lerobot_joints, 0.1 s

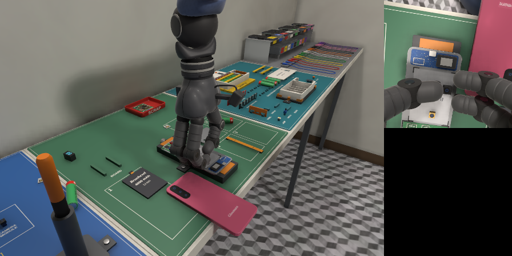R joints 130 14 -118 114 -62 34 64, 624 22 37, -8 -5 -100, -53 85 0, 10, tips 0 -17 159, 15 15 160, -15 15 160. Torso joints 461. Base. Camera 246 230 349, 79 -38 -49, -43 -90 1
{"j1.pos": 130.2, "j2.pos": 14.5, "j3.pos": -118.2, "j4.pos": 113.6, "j5.pos": -62.0, "j6.pos": 33.7, "j7.pos": 63.9, "grip.pos": 6, "thumb_x.pos": 0.0, "thumb_y.pos": -17.0, "thumb_z.pos": 158.5, "index_x.pos": 15.2, "index_y.pos": 15.1, "index_z.pos": 159.8, "middle_x.pos": -15.2, "middle_y.pos": 15.1, "middle_z.pos": 160.0, "t1.pos": 461.4, "forward.pos": 0.0, "left.pos": 0.0, "turn_left.pos": 0.0}

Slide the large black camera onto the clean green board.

{"j1.pos": 129.9, "j2.pos": 14.5, "j3.pos": -118.2, "j4.pos": 113.6, "j5.pos": -62.0, "j6.pos": 33.4, "j7.pos": 64.1, "grip.pos": 6, "thumb_x.pos": 0.0, "thumb_y.pos": -16.6, "thumb_z.pos": 158.5, "index_x.pos": 15.2, "index_y.pos": 14.6, "index_z.pos": 159.9, "middle_x.pos": -15.2, "middle_y.pos": 14.4, "middle_z.pos": 159.8, "t1.pos": 461.3, "forward.pos": 0.0, "left.pos": 0.0, "turn_left.pos": 0.0}
